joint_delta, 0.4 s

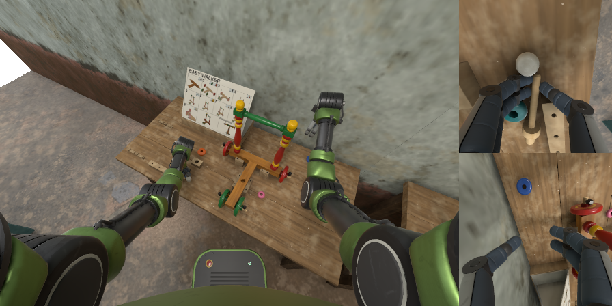R joints 15 31 79 -12 -72 -159, 683 -399 256, 1 4 -100, -82 58 2, 42, tips 0 -30 145, 12 29 147, -12 29 147. L joints -1 28 43 -26 -101 -40, 549 257 18, 0 0 -100, -73 69 0, 9, tips 0 14 146, 12 -12 147, -12 -12 147. Torso joints 704. Base. Head 0 57. Camera 104 -1 956, 54 0 -84, 0 -100 0

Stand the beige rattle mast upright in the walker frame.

R500499502500499500499t500501500i500501499m500500500 L500477572496457478491t500487494i500509496m500510496 B500500500
